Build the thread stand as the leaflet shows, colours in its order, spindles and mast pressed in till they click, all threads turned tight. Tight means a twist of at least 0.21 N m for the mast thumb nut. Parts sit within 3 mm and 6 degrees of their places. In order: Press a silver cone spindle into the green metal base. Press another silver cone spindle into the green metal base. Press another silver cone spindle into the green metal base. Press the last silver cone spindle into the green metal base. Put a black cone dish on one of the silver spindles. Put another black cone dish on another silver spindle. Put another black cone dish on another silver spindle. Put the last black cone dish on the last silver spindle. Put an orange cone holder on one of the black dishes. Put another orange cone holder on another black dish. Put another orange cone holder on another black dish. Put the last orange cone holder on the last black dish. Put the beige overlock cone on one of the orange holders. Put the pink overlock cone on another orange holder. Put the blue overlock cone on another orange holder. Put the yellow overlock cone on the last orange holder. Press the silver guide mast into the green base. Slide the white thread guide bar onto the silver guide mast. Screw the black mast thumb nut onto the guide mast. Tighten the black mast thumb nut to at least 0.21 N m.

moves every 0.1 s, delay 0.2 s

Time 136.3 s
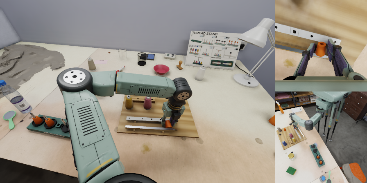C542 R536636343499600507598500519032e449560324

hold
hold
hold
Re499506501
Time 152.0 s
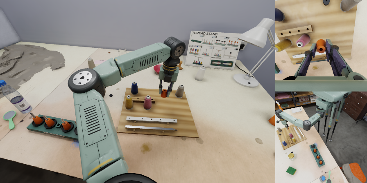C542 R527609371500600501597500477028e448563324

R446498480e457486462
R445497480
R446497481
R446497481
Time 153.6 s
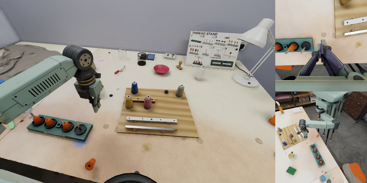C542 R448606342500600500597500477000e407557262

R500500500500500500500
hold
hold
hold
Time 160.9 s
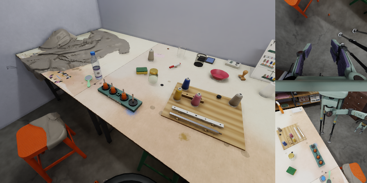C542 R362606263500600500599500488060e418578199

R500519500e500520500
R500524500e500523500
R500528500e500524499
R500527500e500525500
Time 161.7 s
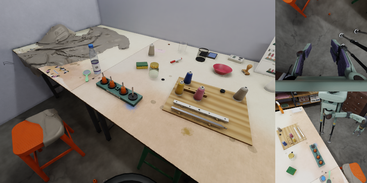C542 R362608263500600500599500488060e418580199

R500523500e500523500
R500520500e500521500
R500521500e500521500
R500522500e500522500
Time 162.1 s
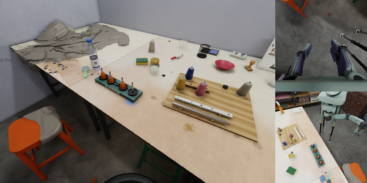C542 R362608263500600500599500488060e418580199

R500521500e500521500
R500519500e500519500
R500519500e500518500
R500517500e500517500
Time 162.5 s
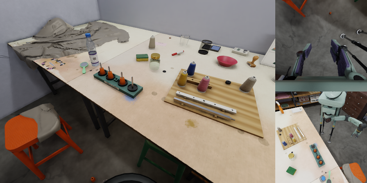C542 R362608263500600500599500488060e418580199

R500516500e500517500
R500517500e500518500
R500520500e500519499
R500521500e500521500
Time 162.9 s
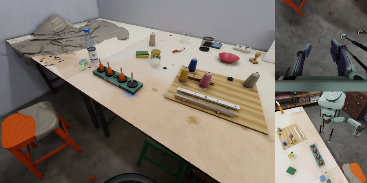C542 R362608263500600500599500488060e418580199

R500522500e500523500
R500519500e499522501
R500514500e499517501
R500509500
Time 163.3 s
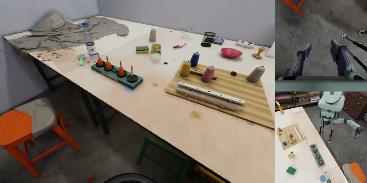C542 R362607263500600500599500488060e418579199

hold
hold
hold
hold
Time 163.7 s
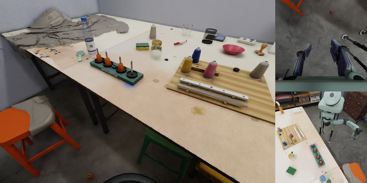C542 R362606263500600500599500488060e417578199

hold
R507505508500500500486
R515510517
R524516529
R530520536
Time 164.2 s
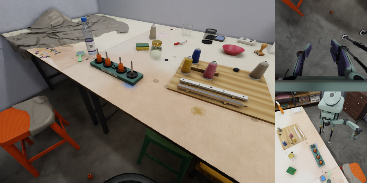C542 R364607265500600500599500488058e417579199

R534523540
R536524541
R536524540
R535525540
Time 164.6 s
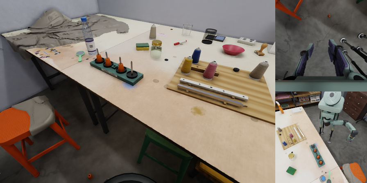C542 R376616279499600500599501488046e415584204

R532528538
R530533535
R527539531e493461509
R524544527e493442508
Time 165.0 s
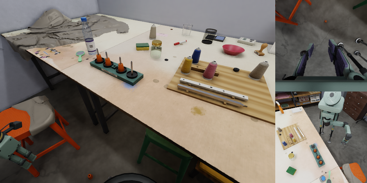C542 R390627295499600500599501488046e412590212

R519547520e493471513
R516551519
R512553515
R511556513
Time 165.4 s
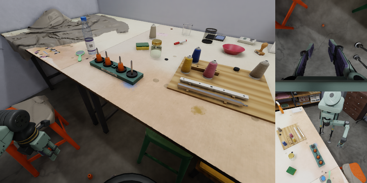C542 R399644306499600499599500488046e408579217

R508556509
R506557507
R503556504e503531509
R502558503e505533508
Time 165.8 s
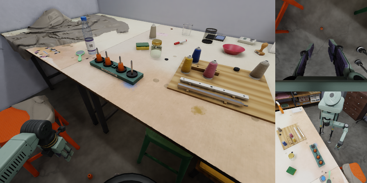C542 R403667311500600500599500488046e408590223

R501558502e506532508
R500557501e509536506
R500558500e511538506
R500558499e511534508
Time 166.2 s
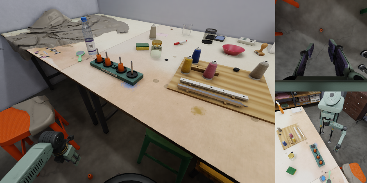C542 R404691312500600500599500488046e410605227

R500558500e510529511
R500557500e511528513
R500557500e512529514
R499558500e513529516
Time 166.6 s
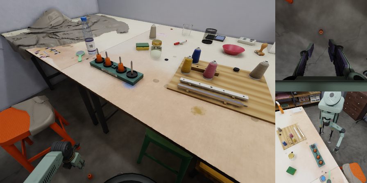C542 R404715312500600500599500488046e414618231

R499557500e514528518
R499556500e516527520
R500554500e517527522
R499548500
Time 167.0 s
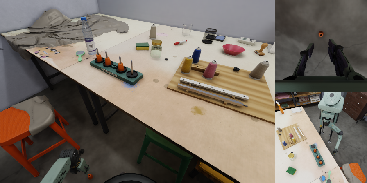C542 R404739312500600500599500488046e420629239

R499535500
R499524500
R499512500
hold
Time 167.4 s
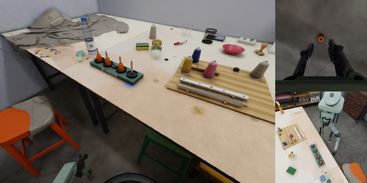C542 R404756312500600500599500488046e426637247

hold
hold
hold
hold
hold
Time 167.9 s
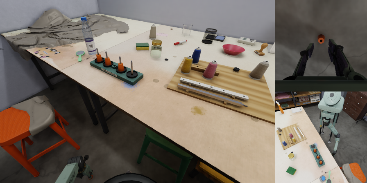C542 R404758312500600500599500488046e426637247

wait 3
R501509502
R501519503
R501529503500500499500
R500531502500500500491
R501527500500500500500
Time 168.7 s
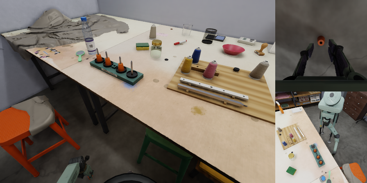C542 R404765313500600500599500488046e429641253

R501519500
R499509500
hold
hold
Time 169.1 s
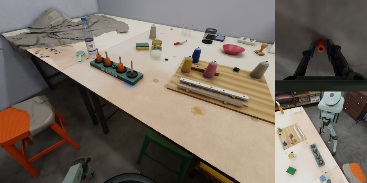C542 R405773313501600500599499488037e435645261

R500500500500500500463
hold
R500500500
hold
hold
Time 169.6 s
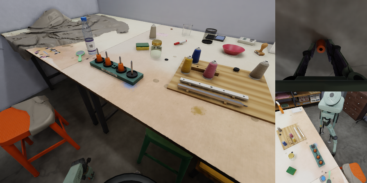C542 R404773313500600500599499488030e435645261

hold
hold
hold
R500488500
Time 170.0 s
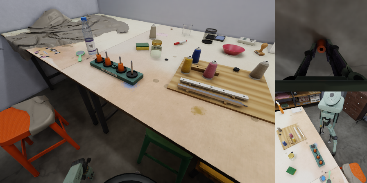C542 R404773313500600500599500488028e435645261

R500474501
R499457500
R500448500e476476463
R500442499
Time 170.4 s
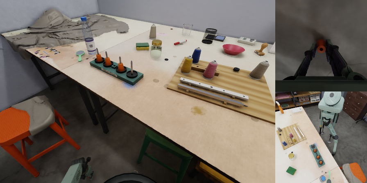C542 R404766313500600500599500488028e428640253

R502441499
R503441499
R503440500
R504441501e486473480
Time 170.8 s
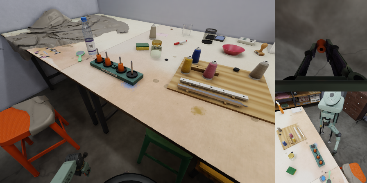C542 R405743313500600500599500488028e420629239

R505441501e488474482
R505440501500501500500e488473484
R506440501e488471487
R507440501e490472489
